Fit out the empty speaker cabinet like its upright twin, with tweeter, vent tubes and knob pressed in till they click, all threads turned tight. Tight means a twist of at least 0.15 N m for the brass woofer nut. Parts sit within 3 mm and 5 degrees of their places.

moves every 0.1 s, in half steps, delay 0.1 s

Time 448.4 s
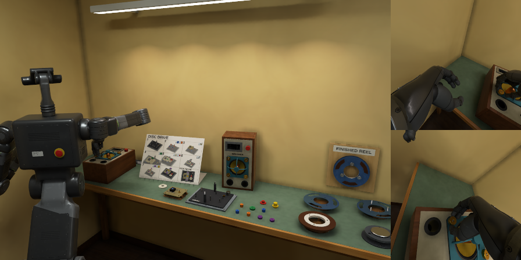C516 R331675730501600500440500580021t514529624i524564625m506565626r490540564l478539558e418603691 L279658711564571530542500409029t515475624i524432625m506431626r490460566l479461560e231676620

Rt500504500i500501500
R501500498500502500500t500500499i500499500m500499500
R501500498500504500500t501514496i499491498m500494497r500500499l501500499
Rt503524491i498486496m499489494r500500497l501500497
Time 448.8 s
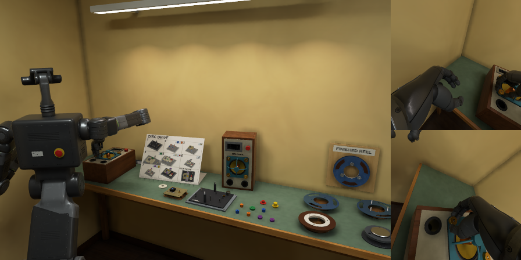C516 R331676731500600500439500579018t515531624i524565626m506562626r490540566l478539559e419603691 L279658711564571530542500409029t515475624i524432625m506431626r490460566l479461560e231676620

R501500498500506500500t502520493i498489497m499490495
R499498497500526500500t503522492i498488496m499489495r500500497
R499498497500546500500m500489495r500500497l501500498
R501498498500554500500t505523490i498487495m500488494l501500498
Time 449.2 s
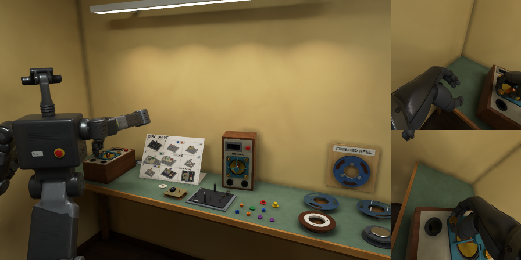C516 R331676730500600500446500584014t513533624i524562625m505562625r490540563l479539557e418605691 L279658711564571530542500409029t515475624i524432625m506431626r490460566l479461560e231676620

R501498498500556500500t507526489i498487495m500486493r500500497l500500498
R501498498500558500500t509528487i497486494m499484492r500500497l500500498e461512519
R498498499500558500500t510529487i497486494m499484492l500500498
R500498500500556500500t512529487m499483492r500501498l500501498
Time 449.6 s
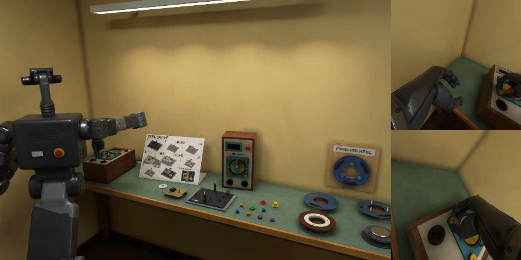C516 R331676730500600500483500599012t510534623i525561625m506563625r490540559l479540554e412609694 L279658711564571530542500409029t515475624i524432625m506431626r490460566l479461560e231676620

R502498501500550500500t511528488i497487495r500501498l500501498
R503498499500532500500t512527488
R504498500
Rt513525489i496490496m500484492r499501499l500501499
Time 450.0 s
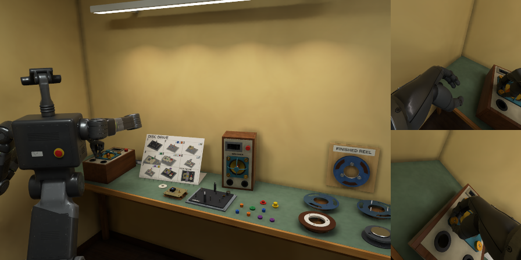C516 R330676730500600500517500599011t510535623i525559624m505562625r490541557l479541552e404612697 L279658711564571530542500409029t515475624i524432625m506431626r490460566l479461560e231676620

Rt513524490m500485493
Rt510517494i498493498m500489495r500501500
R504498500t503505499i500497499m500497499r501500500l500499500
Rt499500500i501500500m500501500r501499501
Rt500499500i500501500m500501500
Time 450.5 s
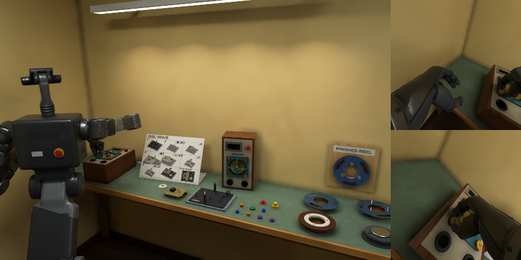C516 R330676730499600500517500599013t510534623i525560624m506563625r491541556l478541551e404612697 L279658711564571530542500409029t515475624i524432625m506431626r490460566l479461560e231676620

Rt500499500i500502500m500502500
R503498499t501498500i500502500m500502500
Rt502493500i500506500m500506500r500500502l501500501
Rt504491500i499509500m500505500r499500504l501499505
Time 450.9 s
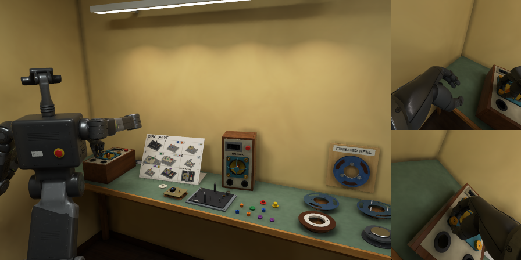C516 R330676730500600500517500598017t509532623i526562625m506565625r491540557l478540551e404611697 L279658711564571530542500409029t515475624i524432625m506431626r490460566l479461560e231676620

Rt504493501i498508500r499499504
Rt503497501i498503501r499500506
R501498498m501500500r500500504l500500502
Rr500501503l500500502
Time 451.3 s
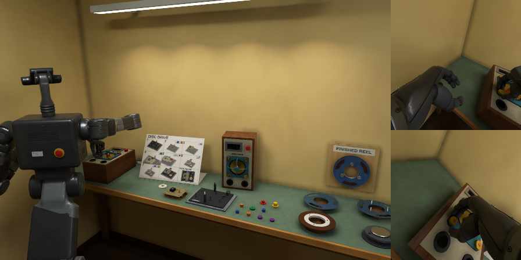C516 R330676730500600500517500598032t514523624i524571625m506570625r490540563l479539556e404611697 L279658711564571530542500409029t515475624i524432625m506431626r490460566l479461560e231676620

Rt501500500r500500502
Rl500500502
R501490498e495488502
R501468498
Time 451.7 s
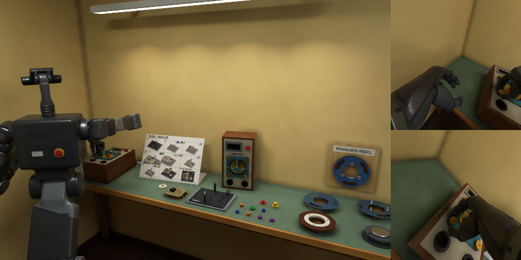C516 R331676730500600500517500598031t515524624i524570626m507570625r490540566l478539558e404611697 L279658711564571530542500409029t515475624i524432625m506431626r490460566l479461560e231676620

R500446500l501500501
R501442498
R501448498
R501470498
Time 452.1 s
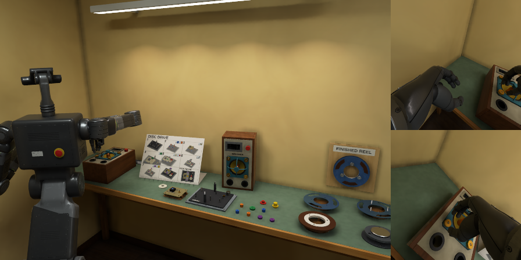C516 R331665730500600500517500599031t515524624i524570626m507570625r490540566l479539559e405605697 L279658711564571530542500409029t515475624i524432625m506431626r490460566l479461560e231676620

hold
hold
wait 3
R501500498
hold
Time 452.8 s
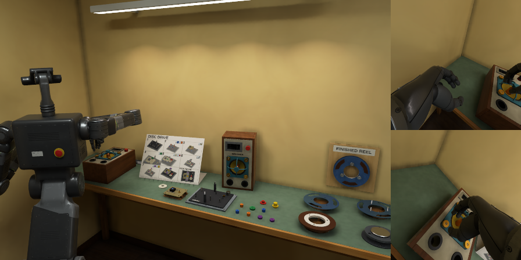C516 R330664730500600500517500599031t515524624i524570626m507570625r490540566l479539559e405605697 L279658711564571530542500409029t515475624i524432625m506431626r490460566l479461560e231676620

hold
R504498500500502500500i500501500m500501500
R524490494504504508500t500499500
R546482485506506517500t500497500i500503500m500503500
R569474476507508526500t500496500i500503500m500503500e594496450
